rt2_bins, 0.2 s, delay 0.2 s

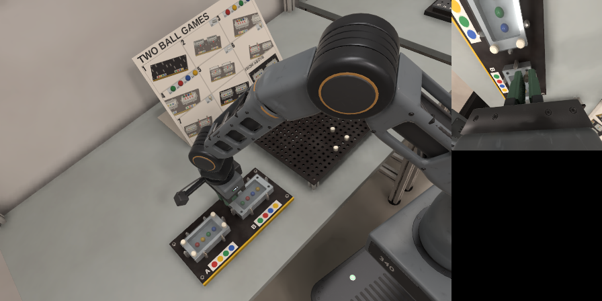R 349 -374 35, -1 0 -100, 16 -99 0, 10. Base. Camera 459 50 751, -19 -59 -78, -83 52 -19

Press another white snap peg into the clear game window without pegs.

0 128 128 122 128 128 128 255 128 128 128
